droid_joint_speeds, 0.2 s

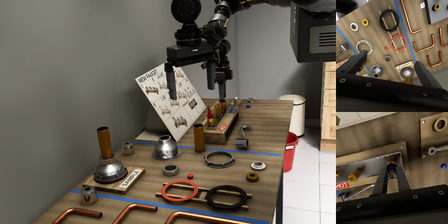R joints 88 36 -118 122 -66 -16 -1, 404 -252 118, 1 -1 -100, -11 -99 1, 21. L joints 123 51 -119 133 -75 13 125, 400 330 317, 1 0 -100, 69 72 0, 110. Torso joints 879. Base. Camera 208 1145 553, 29 -90 -33, -96 -28 -10

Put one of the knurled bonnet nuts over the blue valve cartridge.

[0.11, 0.03, 0.04, 0.12, -0.08, 0.08, 0.10, 0.81, 0.01, 0.01, 0.00, 0.02, 0.00, 0.00, 0.01, 0.00, 0.001, 0.000, 0.000, 0.00]
